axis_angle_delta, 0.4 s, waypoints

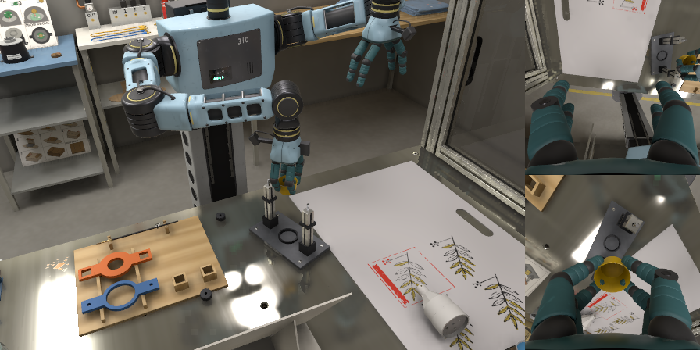R 497 -48 189, 0 1 -100, -65 76 1, 22, tips 19 -19 130, 19 20 130, -19 19 130, -19 -20 130. L 481 215 406, 0 0 -100, 0 -100 0, 112, tips 19 66 131, 19 -66 131, -19 -66 131, -19 66 131. Base. Camera 1202 -488 794, -73 38 -57, 49 87 -4

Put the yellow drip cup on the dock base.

right position: 0.1 -0.1 -10.1; rotation: -0.60 -0.36 0.71 0.5; gripper: 0.8; thumb: 0.0 0.8 -0.2; index: 0.0 -1.5 -0.5; middle: 0.0 -1.3 -0.5; ring: 0.0 1.5 -0.5
left position: 0.0 0.0 0.0; rotation: 0.85 0.53 0.06 0.1
base: 0.0 0.0 0.0
